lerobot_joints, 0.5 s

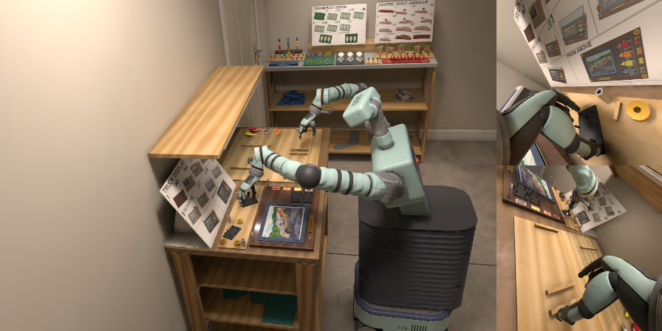R joints 104 100 -53 128 127 -79 46, 482 -220 110, 0 0 -100, 82 58 0, 42, tips 13 2 105, 12 76 106, 5 37 62. L joints 127 51 -100 76 115 -112 144, 692 208 26, 0 0 -100, -52 -85 0, 43, tips 12 -2 104, 13 -78 106, 5 -37 62. Torso joints 86. Base. Camera 272 1581 1085, 24 -82 -53, -97 -22 -10
{"right_j1.pos": 104.3, "right_j2.pos": 100.1, "right_j3.pos": -53.1, "right_j4.pos": 127.5, "right_j5.pos": 126.5, "right_j6.pos": -79.1, "right_j7.pos": 46.3, "right_grip.pos": 52, "right_thumb_x.pos": 12.9, "right_thumb_y.pos": 1.9, "right_thumb_z.pos": 104.6, "right_index_x.pos": 12.5, "right_index_y.pos": 76.2, "right_index_z.pos": 105.6, "right_middle_x.pos": 5.2, "right_middle_y.pos": 36.7, "right_middle_z.pos": 62.3, "left_j1.pos": 126.9, "left_j2.pos": 50.9, "left_j3.pos": -99.9, "left_j4.pos": 76.0, "left_j5.pos": 115.3, "left_j6.pos": -112.1, "left_j7.pos": 144.3, "left_grip.pos": 53, "left_thumb_x.pos": 12.3, "left_thumb_y.pos": -1.7, "left_thumb_z.pos": 104.5, "left_index_x.pos": 12.6, "left_index_y.pos": -77.7, "left_index_z.pos": 105.5, "left_middle_x.pos": 5.4, "left_middle_y.pos": -37.0, "left_middle_z.pos": 62.5, "t1.pos": 86.0, "forward.pos": 0.0, "left.pos": 0.0, "turn_left.pos": 0.0}

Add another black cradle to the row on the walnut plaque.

{"right_j1.pos": 104.3, "right_j2.pos": 100.1, "right_j3.pos": -53.1, "right_j4.pos": 127.5, "right_j5.pos": 126.5, "right_j6.pos": -79.1, "right_j7.pos": 46.3, "right_grip.pos": 52, "right_thumb_x.pos": 12.7, "right_thumb_y.pos": 2.3, "right_thumb_z.pos": 104.6, "right_index_x.pos": 12.6, "right_index_y.pos": 75.8, "right_index_z.pos": 105.6, "right_middle_x.pos": 5.2, "right_middle_y.pos": 36.7, "right_middle_z.pos": 62.4, "left_j1.pos": 126.7, "left_j2.pos": 50.7, "left_j3.pos": -99.8, "left_j4.pos": 75.6, "left_j5.pos": 115.7, "left_j6.pos": -112.1, "left_j7.pos": 144.0, "left_grip.pos": 54, "left_thumb_x.pos": 12.4, "left_thumb_y.pos": -1.5, "left_thumb_z.pos": 104.5, "left_index_x.pos": 12.6, "left_index_y.pos": -76.9, "left_index_z.pos": 105.5, "left_middle_x.pos": 5.5, "left_middle_y.pos": -37.0, "left_middle_z.pos": 61.8, "t1.pos": 86.0, "forward.pos": 0.0, "left.pos": -0.1, "turn_left.pos": 0.0}
